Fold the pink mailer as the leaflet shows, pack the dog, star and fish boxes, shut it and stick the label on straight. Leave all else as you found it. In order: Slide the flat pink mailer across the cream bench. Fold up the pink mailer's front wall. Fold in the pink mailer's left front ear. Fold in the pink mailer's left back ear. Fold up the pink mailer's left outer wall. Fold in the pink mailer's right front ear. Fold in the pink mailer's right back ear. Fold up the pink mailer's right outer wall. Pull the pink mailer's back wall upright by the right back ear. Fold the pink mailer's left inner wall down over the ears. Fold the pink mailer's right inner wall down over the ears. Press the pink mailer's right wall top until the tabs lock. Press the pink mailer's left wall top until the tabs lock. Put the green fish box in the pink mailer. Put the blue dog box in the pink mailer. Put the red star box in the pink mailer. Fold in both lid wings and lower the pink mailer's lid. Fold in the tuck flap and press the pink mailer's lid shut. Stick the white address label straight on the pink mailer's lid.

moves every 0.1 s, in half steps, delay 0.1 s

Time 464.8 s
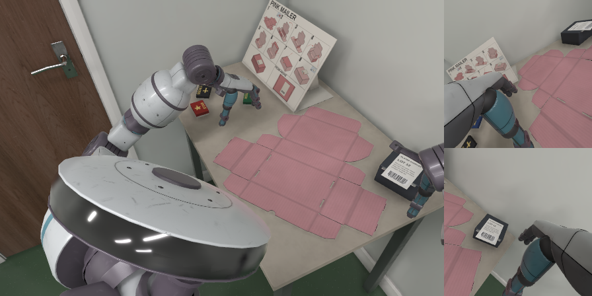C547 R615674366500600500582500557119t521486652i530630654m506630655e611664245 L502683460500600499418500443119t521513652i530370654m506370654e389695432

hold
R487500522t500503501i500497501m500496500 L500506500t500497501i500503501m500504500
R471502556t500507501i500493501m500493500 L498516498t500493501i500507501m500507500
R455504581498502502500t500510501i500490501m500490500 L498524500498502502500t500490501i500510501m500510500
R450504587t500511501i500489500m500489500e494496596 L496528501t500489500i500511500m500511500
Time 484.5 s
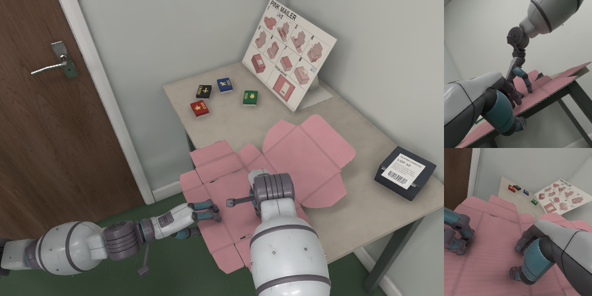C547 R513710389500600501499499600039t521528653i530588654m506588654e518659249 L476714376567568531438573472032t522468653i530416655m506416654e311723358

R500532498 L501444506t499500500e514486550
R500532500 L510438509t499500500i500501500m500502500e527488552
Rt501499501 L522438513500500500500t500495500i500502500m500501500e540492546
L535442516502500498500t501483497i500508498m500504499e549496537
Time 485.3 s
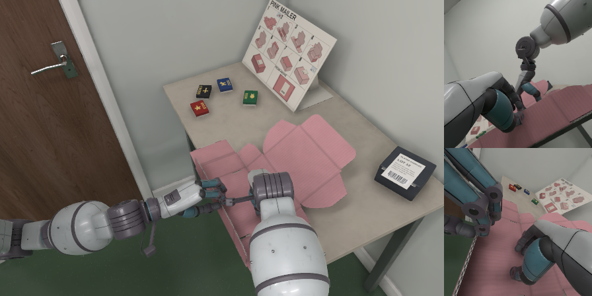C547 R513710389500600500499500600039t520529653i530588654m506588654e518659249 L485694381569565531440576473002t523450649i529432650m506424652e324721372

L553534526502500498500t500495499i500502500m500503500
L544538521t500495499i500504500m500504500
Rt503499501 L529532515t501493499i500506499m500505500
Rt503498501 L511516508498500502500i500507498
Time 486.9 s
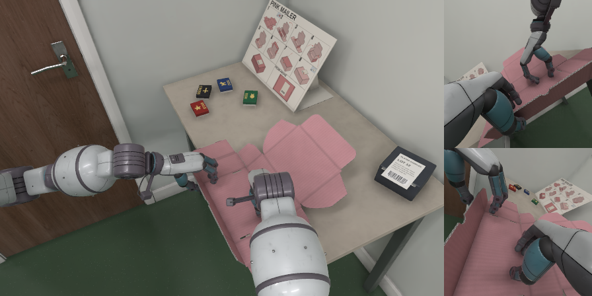C547 R513710389500600500499500600039t521528653i530588654m506588654e518659249 L471704406529595512412531465033t521469653i530416655m506416655e324698406

Rt503497502 L471518596490502524500
L479516591489504522500t500501500i500499500m500498500
L514506571492502515500t500502500i500498500m500497500
L555496548
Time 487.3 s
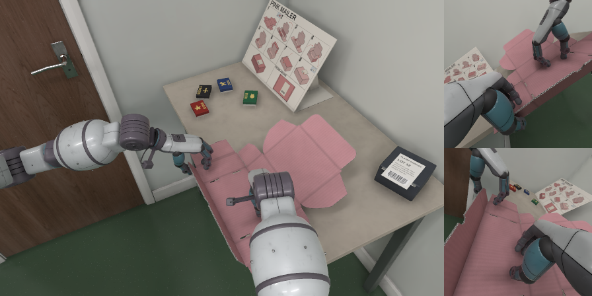C547 R513710389500600500499500600039t521529654i530588654m506588654e518659250 L465707425513599505407514466033t521469653i530415655m506415655e321687415

L577490524500500502500
L574486508
L562476486
Rt503497500 L553468465
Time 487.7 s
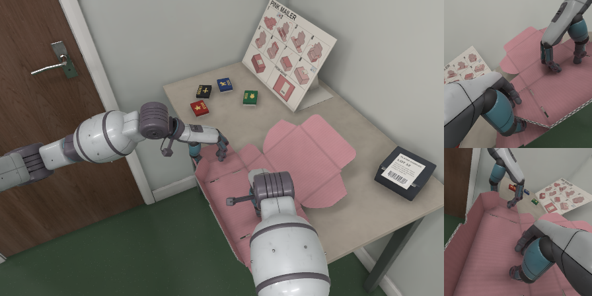C547 R513710389500600500499500600039t521529654i530588654m506588654e518659250 L479704428512599504407512466038t521472654i530414655m506413655e336686417

L538462445
L521466434t501498499
L500484427e511508494
L488502429
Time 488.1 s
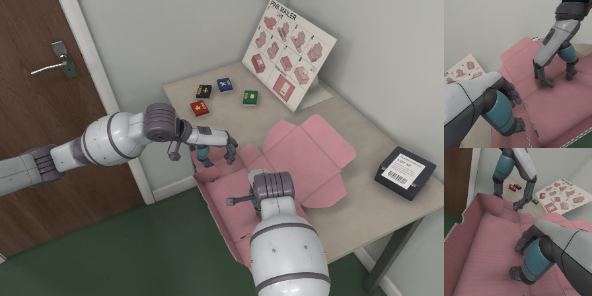C547 R513710389500600500499500600039t521528653i530588654m506588654e518659250 L485696417512599505407513466036t521470653i530414655m506413655e346688416

L482518440
L482524450
L487520472t501501501
Rt504497501 L497504496t501502501
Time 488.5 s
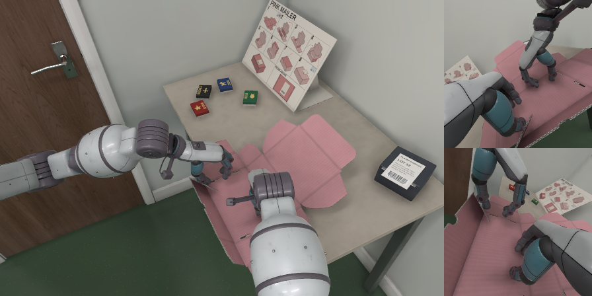C547 R513710389500600500499500600039t521528653i530588654m506588654e518659250 L480699404512599505407513466035t521469652i530414655m506413655e344691414

L509472529
L521444553
L540436568
L556448566t500501500
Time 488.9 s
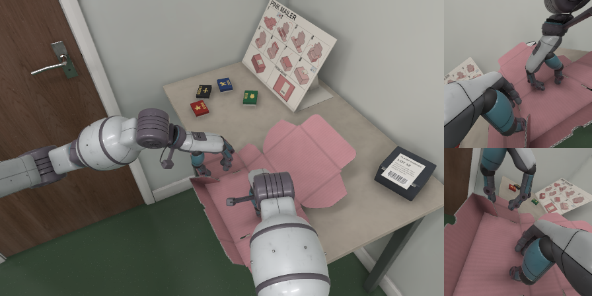C547 R513710389500600500499500600039t521528653i530588654m506588654e518659250 L483692411512599505407513466037t522470653i530414655m506413655e346689416

L544470543t499500500
hold
hold
hold
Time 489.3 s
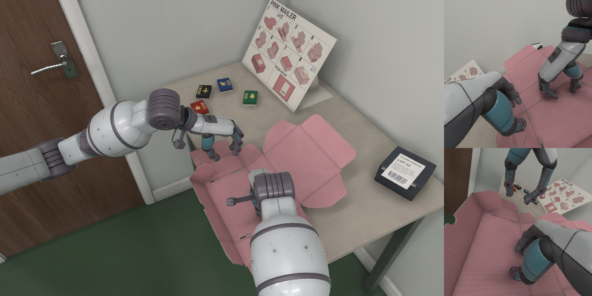C547 R513710389500600500499500600039t522528653i530588654m506588654e518659250 L489686418512599504407512466037t521471653i530414655m506413655e355684419

Rt503497501
hold
hold
L518514538498496502500t500503500i500497500m500497500
L534524573497490505500t500504500i500496500
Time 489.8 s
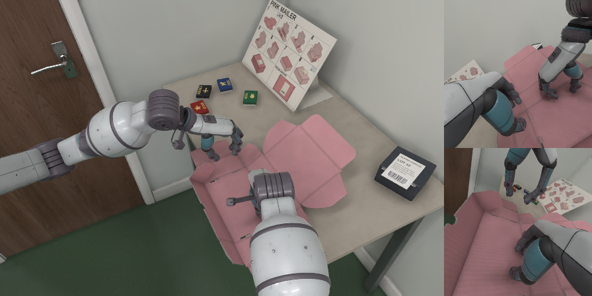C547 R513710389500600500499500600039t521528653i530588654m506588654e518659250 L489686418512599505407513466037t521471653i530414655m506413655e355684419

L543530590497488505500m500497500
L543530590497488505500e536482506
L541530588497488505500
Rt503497501 L541530588499488504500
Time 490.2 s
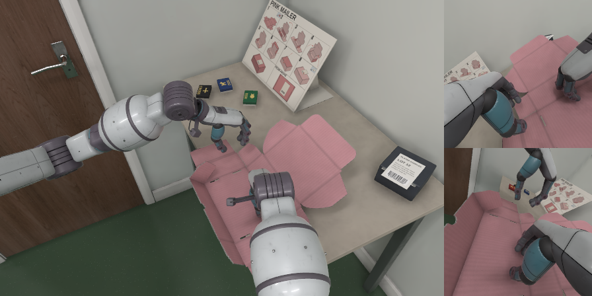C547 R513710389500600500499500600039t521528653i530588654m506588654e518659250 L496691433508600503409509459044t521474653i530410655m506410655e361682419

Rt503497502 L540540583499488506500
L538554571499488506500
L530574544499488504500
L520588513499490504500
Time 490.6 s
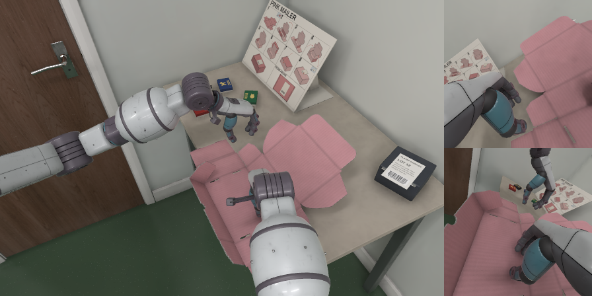C547 R513710389500600500499500600039t521528654i530588654m506588654e518659250 L504698450504600501413504451044t521474653i530410655m506410655e371679419

L507564479500492502500
L497526456
L484492462504500497500
Rt503497500 L474480478504500497500
